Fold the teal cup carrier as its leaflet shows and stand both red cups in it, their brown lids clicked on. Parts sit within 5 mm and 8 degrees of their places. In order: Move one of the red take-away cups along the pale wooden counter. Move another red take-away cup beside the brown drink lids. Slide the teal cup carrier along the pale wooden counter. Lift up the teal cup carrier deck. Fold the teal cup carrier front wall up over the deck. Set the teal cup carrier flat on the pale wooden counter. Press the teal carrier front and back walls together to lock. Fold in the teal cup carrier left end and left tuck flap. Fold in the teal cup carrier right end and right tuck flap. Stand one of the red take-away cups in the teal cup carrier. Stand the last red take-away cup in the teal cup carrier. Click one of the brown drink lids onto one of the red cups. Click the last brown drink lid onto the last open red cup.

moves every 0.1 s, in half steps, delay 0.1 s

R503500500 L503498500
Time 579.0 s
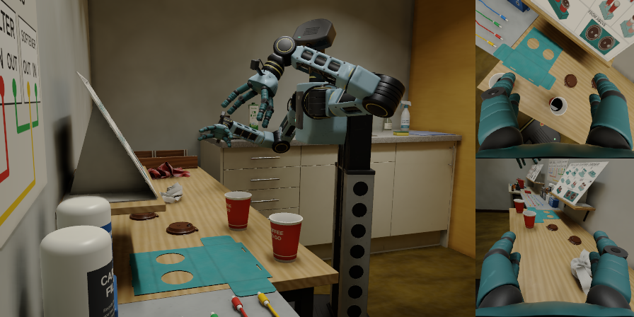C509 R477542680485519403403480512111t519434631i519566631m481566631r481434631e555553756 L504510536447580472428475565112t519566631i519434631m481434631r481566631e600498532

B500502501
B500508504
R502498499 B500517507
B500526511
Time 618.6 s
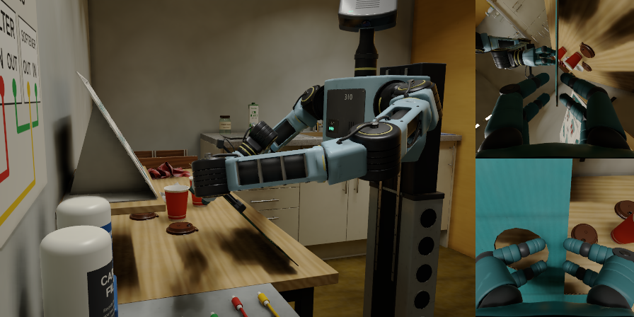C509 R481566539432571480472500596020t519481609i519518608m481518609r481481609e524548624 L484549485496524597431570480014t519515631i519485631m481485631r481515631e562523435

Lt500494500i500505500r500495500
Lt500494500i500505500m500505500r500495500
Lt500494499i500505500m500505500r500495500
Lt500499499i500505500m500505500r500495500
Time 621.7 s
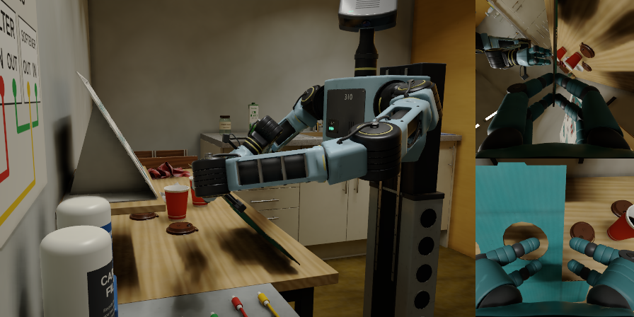C509 R485562541432571480472500596036t519474610i519526610m481526611r481474611e524548624 L484549485496524597431570480000t519505630i519493631m481493630r481505630e562523435

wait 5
R503498500
hold
hold
hold
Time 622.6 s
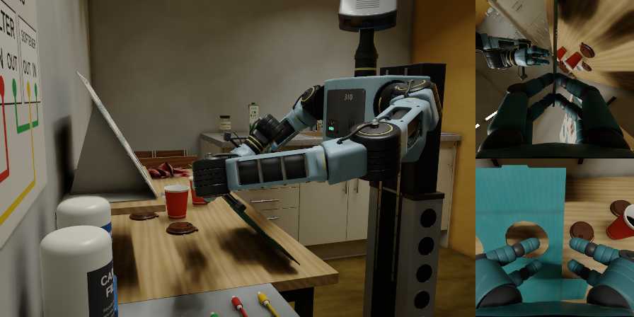C509 R486561541432571480472500596036t519474610i519526610m481526611r481474611e523548624 L484549485496524597431570480000t519505630i519493631m481493630r481505630e562523435

Rt500497503i500503503m500503503r500497503
Rt500481512i500519512m500519512r500481512 Lt500478487i500535473m500534474
Rt500462514i500545513m500545513r500455513
Rt500447504i500556504m500556504r500445504
Rt500453493i500549494m500548494r500452494
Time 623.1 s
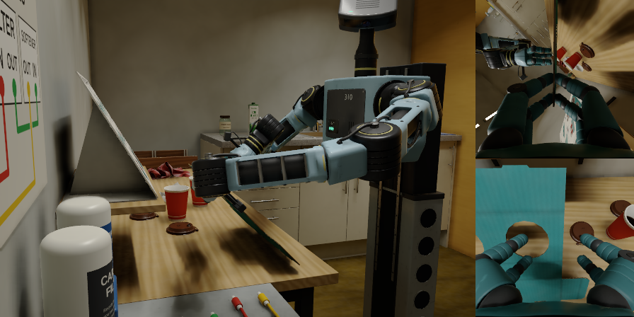C509 R486561541432571480472500596089t519447625i519552624m481553625r481447625e523548624 L484549485496524597431570480000t519505630i519493630m481494630r481506630e562523435

Rm500529489r500471489
Rt500485490i500516490m500515490r500484490
Rt500494495
Lt500479487i500534473m500533474r500468476
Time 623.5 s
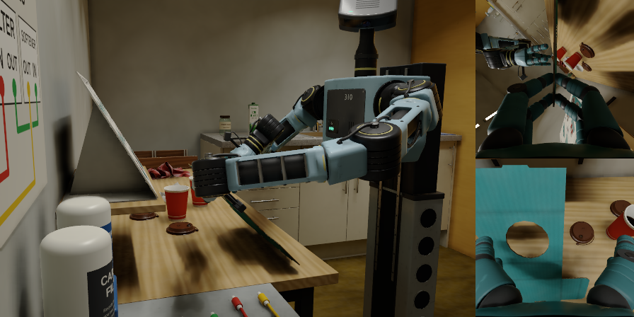C509 R486561541432571480472500596111t518410616i519592615m481589617r481410616e523548624 L484549485496524597431570480000t519505630i519493630m481494630r481506630e562523435

Lt500480487i500533473
Lt500478487i500535473m500534474r500468475
Ri500502498
R507502500506496501500t500512508i500488508m500488508r500512508
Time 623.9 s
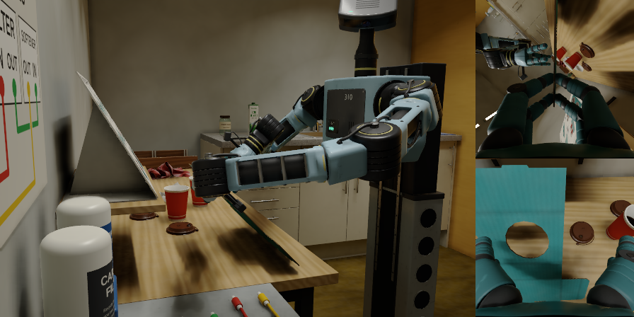C509 R486561541432571480472500596111t518409615i519592614m481589617r481408615e523548624 L484549485496524597431570480000t519505630i519494630m481494630r481506630e562523435

R520508497514486505500t500513508i500487508m500487508r500513508
R532514493523476507500t500513508i500487508m500487508r500513508
R540516493529470508500t500510506i500489507m500491505r500511507
R541518491532468509500t500513508i500489507m500487507r500511507
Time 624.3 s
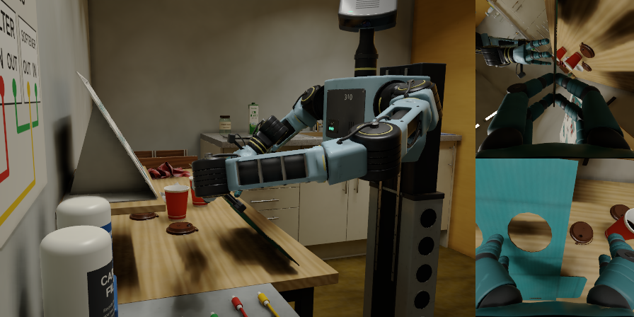C509 R489562540432570480464491593111t518422623i519580622m481577624r481420622e523548624 L484549485496524597431570480000t519505630i519494630m481494630r481506630e562523435

R542518493532468509500t500512507i500488508m500488507r500512508
R542520493532468509500t500511505i500488506m500489505r500512506
R542520493530466507500t500512501i500487503m500490502r500513503
R541520491530466507500t500513500i500487501m500487500r500513501e489492488
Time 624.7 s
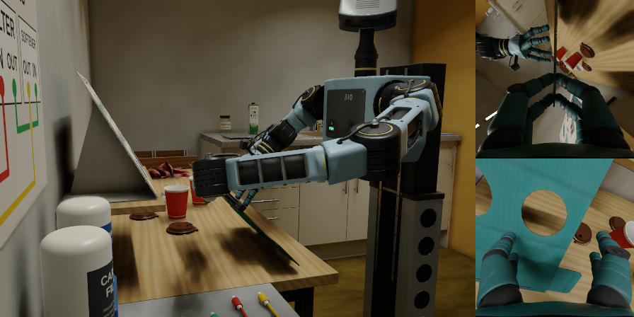C509 R496565539432570480449473582111t518436631i519567630m481565631r481433630e522547622 L484549485496524597431570480000t519505630i519494630m481494630r481506630e562523435

R541520491532466509500t500511500i500487500m500488500r500512500e488492487
R541522491532468509500t500512500i500488500m500489500r500512500e488494484
R541522491532468509500t500512500i500488500m500488500r500512500
R541524491530468507500t500511500i500488500m500488500r500512500
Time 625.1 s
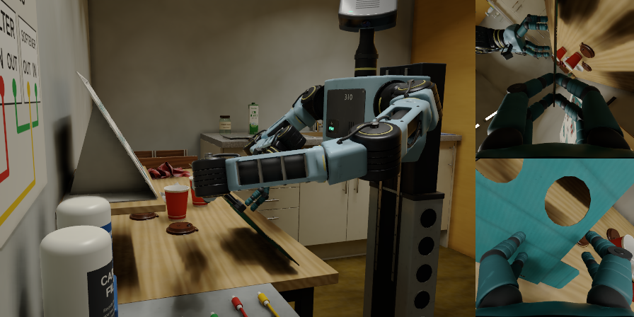C509 R501568538432570480438459567088t519449631i519553631m481553631r481446631e520546621 L484549485496524597431570480000t519505630i519494630m481494630r481506630e562523435

R541522491532468509500t500511500i500488500m500489500r500512500
R540524490532466509500t500512500i500488500m500489500r500512500
R540524490532466509500t500512500i500488500m500488500r500512500
R538526491532468509500t500512500i500488500m500488500r500512500
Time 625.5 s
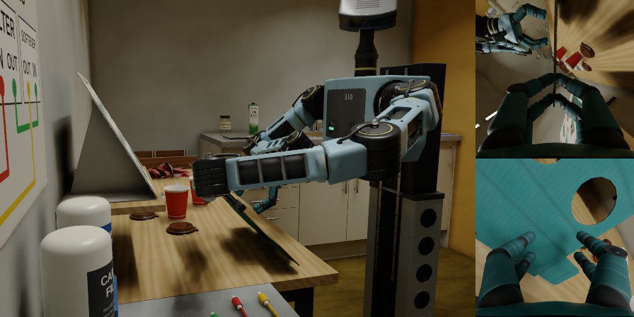C509 R509573536432570480430444543056t519466631i519538631m481538631r481462631e519547617 L484549485496524597431570480000t519505630i519494630m481494630r481506630e562523435

R537526489530468507500t500512500i500488500m500488500r500512500
R537528489530468507500t500513500i500488500m500488500r500512500e488496471
R534528489532468506500t500513500i500488500m500487500r500512500
R533530490533466507500t500511500i500487500m500487500r500513500
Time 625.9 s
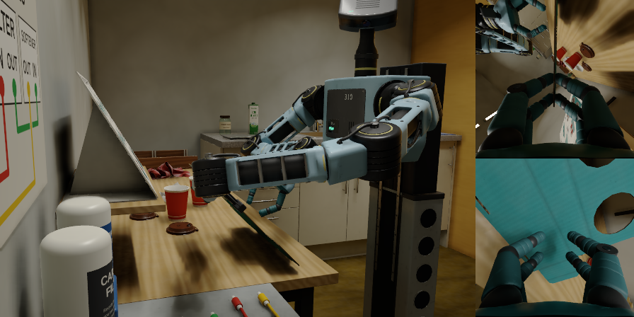C509 R515577534432570480427435520027t519481631i519525631m481524631r481475631e518547613 L484549485496524597431570480000t519505630i519494630m481494630r481506630e562523435

R530534490532466509500t500506500i500488500m500488500r500513500
R526536488532466509500t500503499i500496499m500495499r500504499
R520538487530468507500t500507497i500491496m500491496r500509496
R509540488526474505500t500502499i500497499m500497499r500503499
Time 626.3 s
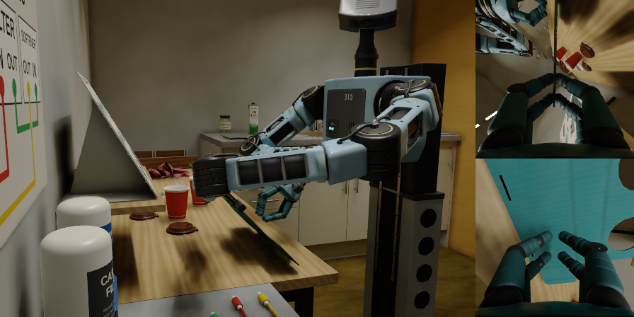C509 R519583532432570480429430494008t519490631i519514631m481513631r481487631e517547608 L484549485496524597431570480000t519505630i519494630m481494630r481506630e562523435

R497540490518482504500t500505498i500492497m500492497r500509497
R491534492t500506498i500489496m500489496r500512496
Rt500508497i500487495m500487495r500513495
R496510498t500496502i500503502m500504502r500496502
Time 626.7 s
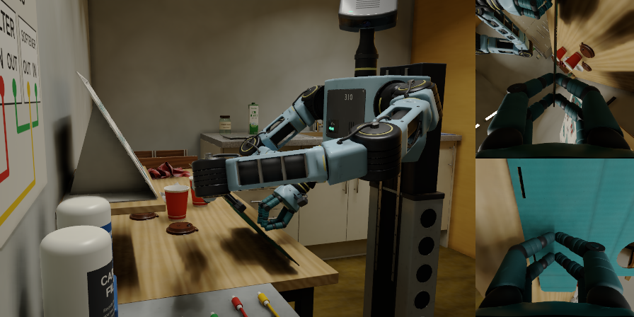C509 R519589530432571480432429480000t519495629i519507628m481506629r481494629e517547606 L484549485496524597431570480000t519505630i519494630m481494630r481506630e562523435

R500502500i500504503
Rm500504502
Rr500498501
Rt500499500 Lt500479488i500534474r500467475
R497502500 L506498501498500507500
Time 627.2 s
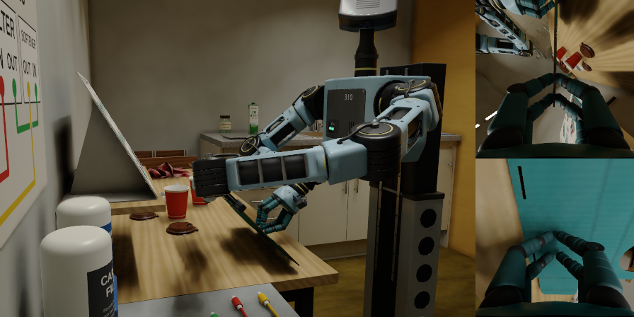C509 R518590530432571480432429479003t519491631i519510631m481510631r481490630e517547606 L484549485496524597431570480000t519505630i519494630m481494630r481506630e562523435

R492506499 L510496500495500516500
R488510497e494492502 L513496500494500522500
R486512498 L516496501494500525500
R489510498 L517496502492500526500
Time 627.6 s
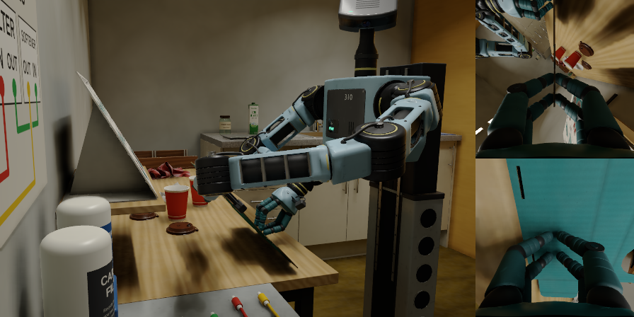C509 R517591529432571480432429479004t519490631i519510631m481510631r481490631e517547606 L485549485495526596427564478000t519506630i519494630m481494630r481506630e564523434

R490508500 L518498504492500526500
R490508500 L519498506492500526500
R490508500 L519498508493502523500
R492508499 L522498509493502523500
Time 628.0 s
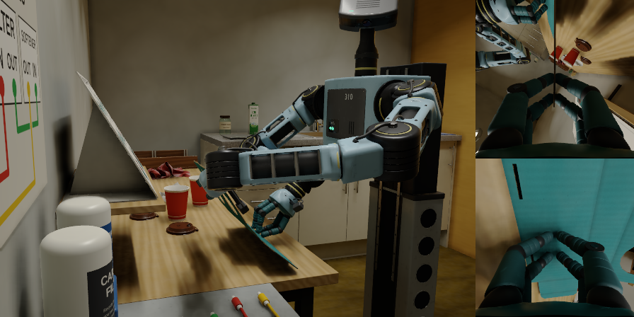C509 R516592529432571480432429479004t519490631i519510631m481510631r481490631e516546606 L487548485490529595418552476000t518506630i519494630m481494630r481506630e569522430

R490508500t500499501 L522500509493500523500
R490508500 L524502509492500526500
R490508500 L524502509492500526500
R490510500 L526504511492502526500
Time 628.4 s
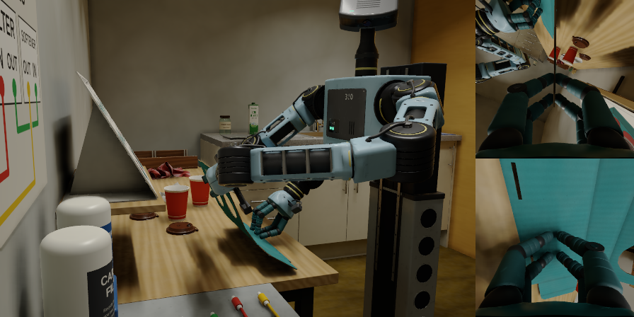C509 R515593528432571480432430479004t519490631i519510631m481510631r481490631e516546606 L490548486486531594412539474000t518506630i519494630m481494630r481506630e574522428

R492510499 L527504509494502525500
R492510499t500498501 L528506511494502525500
R492510499 L528506511494500525500
R493510500 L528506511492500526500
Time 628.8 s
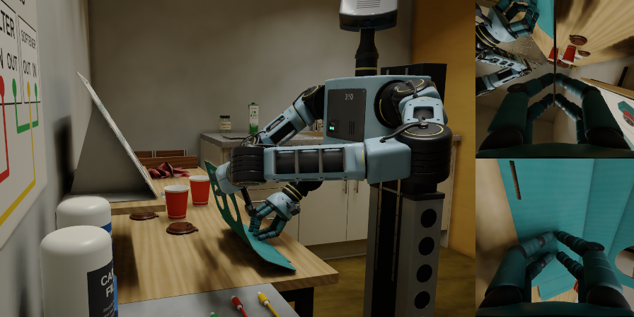C509 R514595528432571480432429479003t519491631i519510631m481510631r481490631e516546606 L494549487481533593407525473000t519506630i519494630m481494630r481506630e580522425

R493512500r500500501 L531508511492500526500
R493512500 L533510510492500526500
R493512500t500497502r500499501 L534510512494502525500
R493512500t500496502 L534512512494502525500
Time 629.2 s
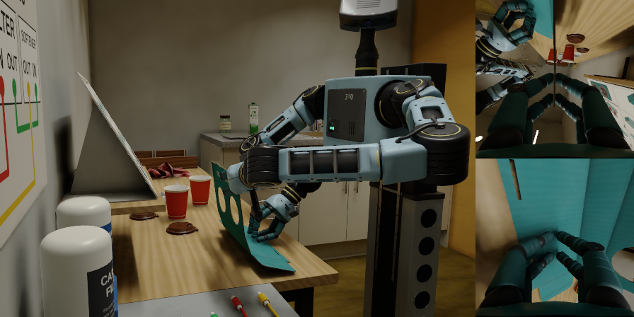C509 R513596528432571480432429479002t519491631i519510631m481510631r481491631e516546606 L499551489476534591405510471000t519506630i519494630m481494630r481506630e586522423

R493514500 L536514511494500525500
R493514500t500495502r500497501 L536516511493500523500
R494514502 L536516511492500526500
R494514502t500494502r500496501 L537514512492502526500
